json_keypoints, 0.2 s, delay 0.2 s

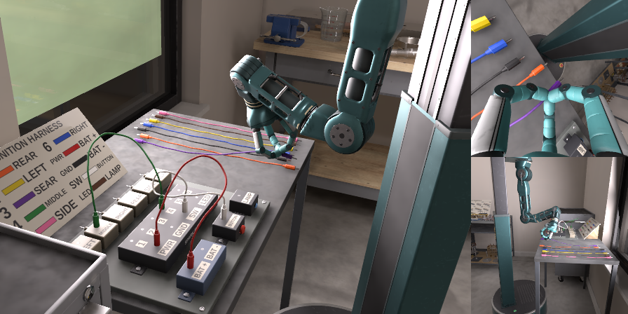R 186 -171 854, -46 23 -86, 0 97 26, 1, tips 0 -10 136, 5 3 134, -9 5 136. Base. Camera 434 888 1397, -11 -88 -46, -99 9 6
{"arm": {"points": [241.1, -199.0, 957.3, 185.8, -181.6, 851.7, 185.7, -161.1, 857.2], "thumb": [0.0, -10.0, 136.2], "index": [5.4, 3.1, 133.6], "middle": [-9.2, 5.3, 136.3]}, "base": [0.0, 0.0, 0.000]}

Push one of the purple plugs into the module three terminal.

{"arm": {"points": [241.3, -199.7, 958.7, 185.8, -181.0, 853.5, 185.9, -161.8, 858.8], "thumb": [0.0, -4.2, 132.0], "index": [1.4, 1.1, 133.6], "middle": [-1.2, 1.3, 130.3]}, "base": [0.1, 0.0, 0.000]}
